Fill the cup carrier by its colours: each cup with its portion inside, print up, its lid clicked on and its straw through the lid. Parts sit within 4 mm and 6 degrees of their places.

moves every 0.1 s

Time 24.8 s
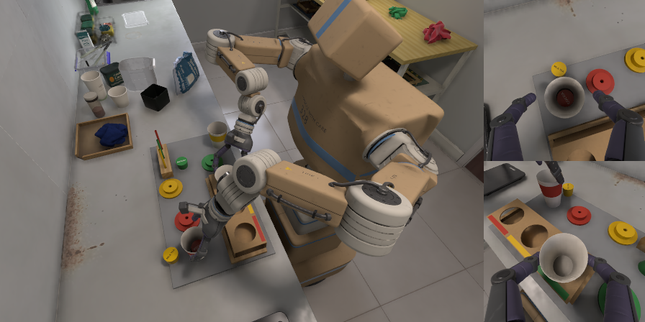C550 R487670377466572440415503552061t500460646i500537646e482608462 L468664322451587497493500600092t500555646i500446647e550593300

hold
hold
R501499501t500502500i500496500 L501506500t500493500i500505500
R501500501t500499500i500499500 L501514499500501501500
R501501501t500498500i500502500 L501517499i500505500
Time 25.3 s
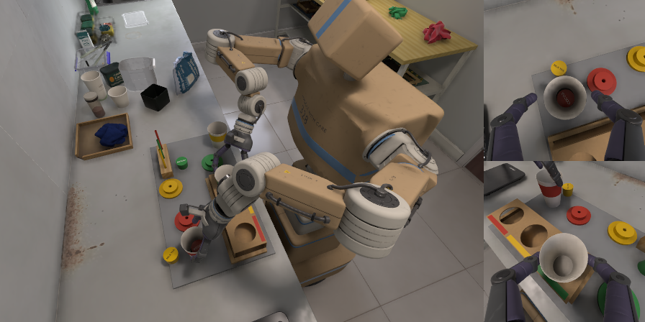C550 R487670377466572440415503552061t500460646i500537647e482608462 L468666322450587497493500600087t500552646i500448646e550595299

Rt500496500i500504500 L502516499t500499500i500505500
R502497501t500490500i500512500 L502509500i500505500
R502494501t500485500i500517500 Lt500505500i500505500
R501486501t500490500i500513500 Li500505500
R500479504 Li500505500
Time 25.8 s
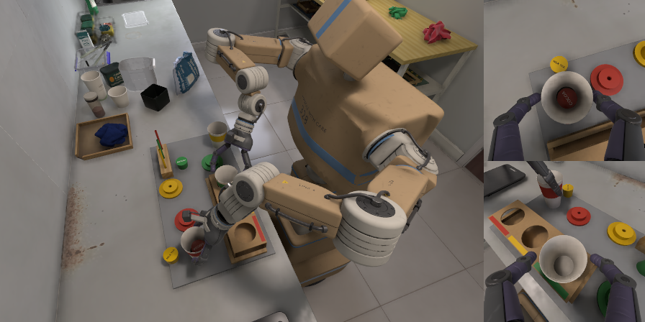C550 R487668377465572439415503552091t500445646i500552647e483606462 L468672321450586497494500600080t500552646i500455646e550598298

R498476519501498499500 Li500505500
R496476535502497499500 Li500505500
R494483547503496499500 Li500505500
R493490552504496499500 Li500505500
R492495553504495499500 Li500505500
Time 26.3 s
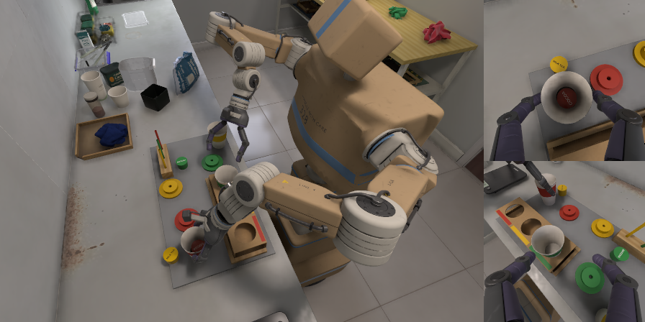C550 R484659394469574440412502548092t500445646i500554647e482601483 L468671321450586497494500600074t500553646i500462646e550598298

R492497555504495499500 Li500505500
R493498555504495499500 Li500505500
R493499555505495499500e519510562 Li500505500
R492500554505495499500 L501499501i500505500
R493502550504496499500 Li500505500
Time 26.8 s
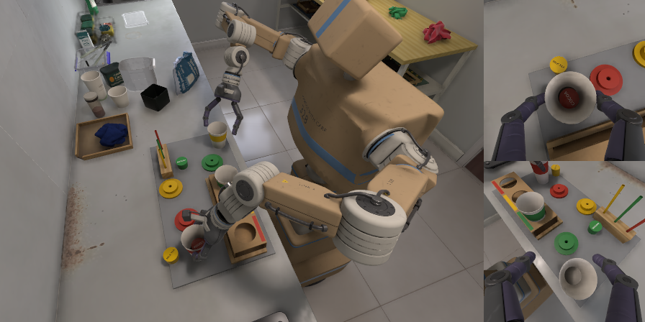C550 R480658423476579443408500540092t500445646i500554647e491606515 L468671322450586497494500600068t500553646i500468647e550598298

R495506538503497499500 L501499500i500505500
R496507525503498499500 Li500505500
R498504511 Lt500493500i500503499
Lt500489500i500507498
R501499500500500500500
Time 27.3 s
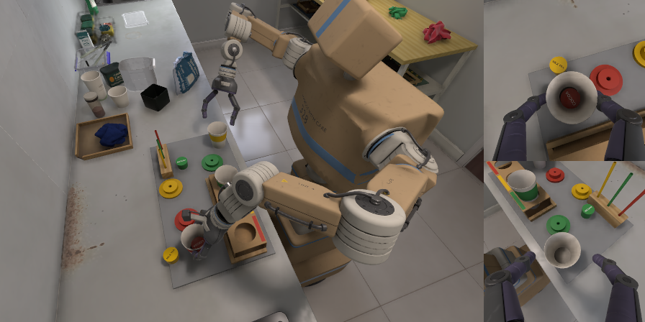C550 R478661435479581445407500537092t500445646i500554647e497611526 L468672322450587497494500600063t500550646i500470647e549598298

Li500510498
hold
hold
hold
R502499498
hold
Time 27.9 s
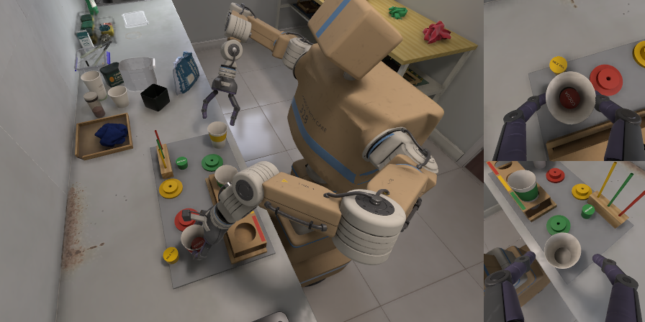C550 R478661435479581445407500537092t500445646i500554647e497611526 L468672322450587497494500600060t500548646i500471647e549598298

hold
hold
R500503497t500510500i500496500
R499509495
R499516493t500507500i500495500
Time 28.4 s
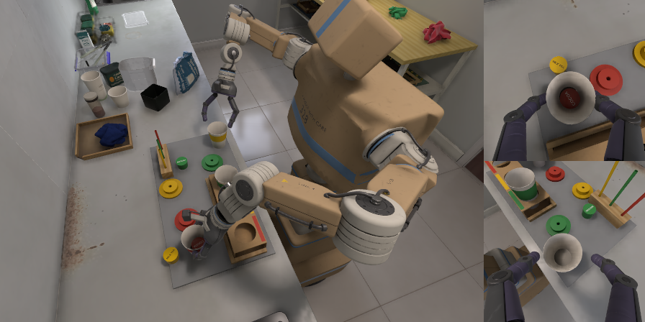C550 R477664433479581445407500537081t500453646i500551647e496612525 L468672322450587497494500600060t500548646i500471647e549598298

R498519492t500501500i500495500
R498517492t500498500i500495500
R499512494t500494500i500495500
R501506497i500495500
Ri500495500
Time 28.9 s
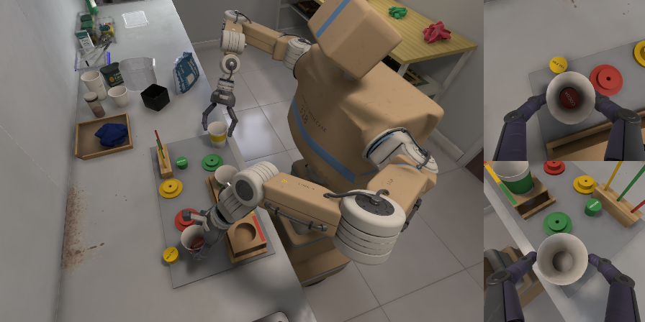C550 R476672430479581445407500536079t500449646i500544647e493616522 L468672322450587497494500600060t500548646i500472647e549598298

Ri500495500
Ri500495500
Ri500495500
Ri500495500
Ri500495500
Ri500495500
Ri500495500
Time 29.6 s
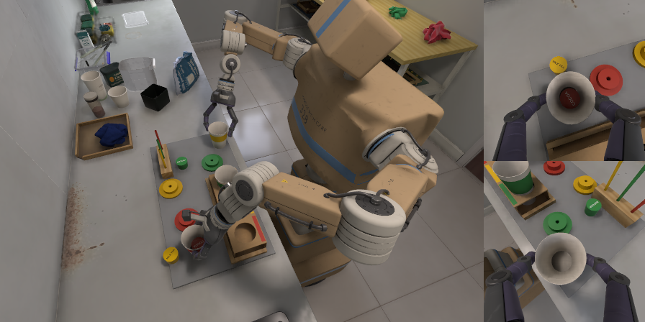C550 R476672430479581445407500537071t500448646i500536647e493616522 L468672322450587497494500600060t500548646i500472647e549598298

Ri500495500
Ri500495500
Ri500495500
Ri500495500
Rt500503500i500499500
Rt500509500i500495499
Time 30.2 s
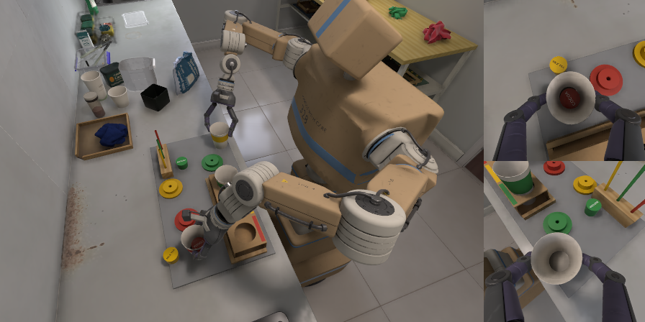C550 R476672430479581445407500537066t500447646i500530647e493616522 L468672322450587497494500600060t500548646i500472647e549598298

Rt500511500i500492498
Rt500509500
Ri500489497
hold
Ri500490498
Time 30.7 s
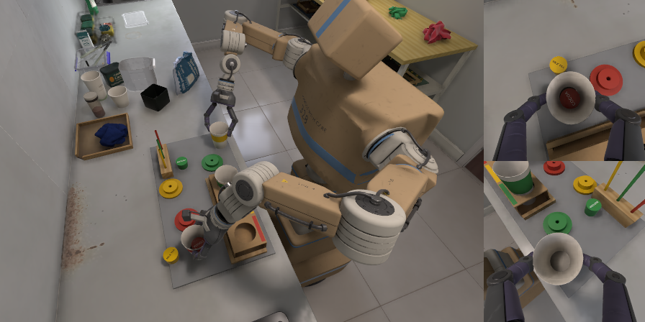C550 R476672430479581445407500537061t500451646i500529646e493616522 L468672322450587497494500600060t500548646i500472647e549598298

R501497499
R501488499
R501477499
R502462495501499500500e498478492
R504451489501498500500e497470486
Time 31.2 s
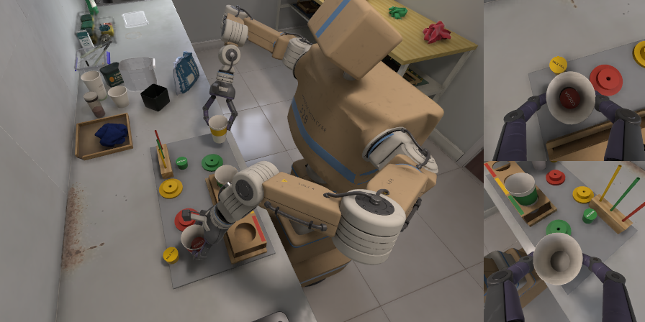C550 R477660429479581445407500536061t500452646i500529646e493611521 L468672322450587497494500600060t500548646i500472647e549598298

R506450478501497500500e494468476 Le498498502
R508455468500496500500e490470467
R510469457500495500500e487475458
R511480450500493500500
R512491447500493500500
